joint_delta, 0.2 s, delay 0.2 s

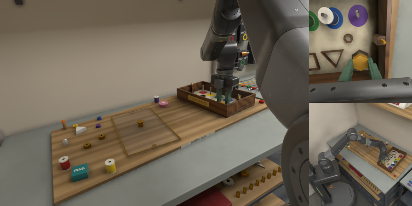R joints 3 63 56 0 61 55, 708 -104 55, 0 0 -100, -85 -53 0, 33. Torso joints 522. Base. Camera -32 171 381, 93 4 -38, 1 -100 -9

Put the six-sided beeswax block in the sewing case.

R500510499500492500496 B500500500
